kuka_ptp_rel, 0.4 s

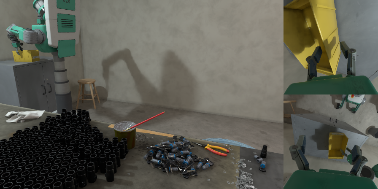R joints 152 41 47 100 -48 -89 41, 451 -310 1237, 0 0 -100, 0 100 0, 116. L joints 102 -19 48 30 -29 -63 46, 640 -136 1003, 7 -35 -93, -17 92 -36, 55. Torso joints 344. Base. Camera -1455 1720 1248, 31 -90 -29, -95 -32 0

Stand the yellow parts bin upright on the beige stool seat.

L: PTP_REL {A1 -0.23, A2 -0.26, A3 -0.02, A4 -0.83, A5 0.03, A6 -0.61, A7 -0.18}
L: GRIP(14.8)
